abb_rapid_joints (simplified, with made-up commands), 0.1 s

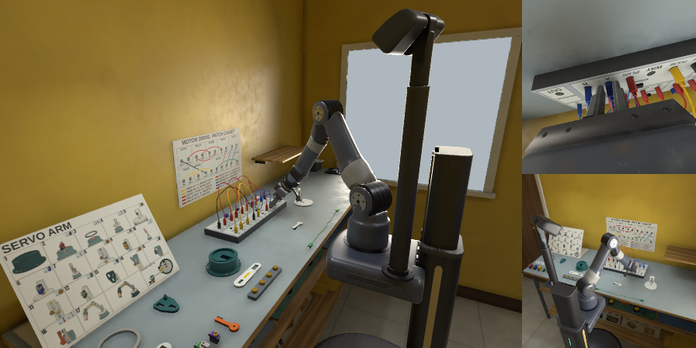R joints 30 44 99 76 22 -105, 553 -190 52, 61 6 -79, -10 99 0, 17. Torso joints 525. Base. Camera -106 1036 606, 49 -83 -27, -87 -50 -3
MoveAbsJ [29.8,43.7,98.8,76.4,21.7,-104.9], v10, fine, tool0;
g_MoveTo 16.9;
Set_torso [524.8];
Set_base [0.0,0.0,0.0];

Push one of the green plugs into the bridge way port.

MoveAbsJ [29.9,43.4,99.0,76.1,21.8,-104.7], v20, fine, tool0;
g_MoveTo 29.9;
Set_base [0.0,0.2,0.0];
